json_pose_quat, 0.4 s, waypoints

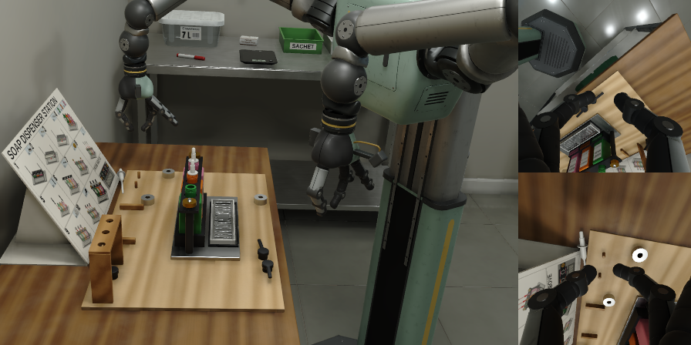R 518 -480 151, 0 0 -100, -98 19 0, 18, tips 0 -19 145, 23 103 129, 0 17 146, -23 102 129. L 396 250 251, 0 0 -100, 94 33 0, 21, tips 0 20 145, 23 -102 129, 0 -19 147, -23 -103 129. Base. Camera 998 1013 764, -46 -78 -43, -87 48 6
{"right": {"position": [0.518, -0.480, 0.151], "rotation": [0.001, 0.635, -0.773, -0.002], "gripper": 0.018, "thumb": [0.000, -0.019, 0.145], "index": [0.023, 0.103, 0.129], "middle": [0.000, 0.017, 0.146], "ring": [-0.023, 0.102, 0.129]}, "left": {"position": [0.396, 0.250, 0.251], "rotation": [0.000, 0.580, 0.815, 0.001], "gripper": 0.021, "thumb": [0.000, 0.020, 0.145], "index": [0.023, -0.102, 0.129], "middle": [0.000, -0.019, 0.147], "ring": [-0.023, -0.103, 0.129]}, "base": [0.000, 0.000, 0.000]}

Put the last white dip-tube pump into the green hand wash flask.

{"right": {"position": [0.524, -0.484, 0.139], "rotation": [-0.008, 0.631, -0.775, -0.023], "index": [0.023, 0.102, 0.129], "middle": [0.000, 0.016, 0.146]}, "left": {"rotation": [0.001, 0.580, 0.815, 0.001], "gripper": 0.022, "index": [0.023, -0.103, 0.129]}}
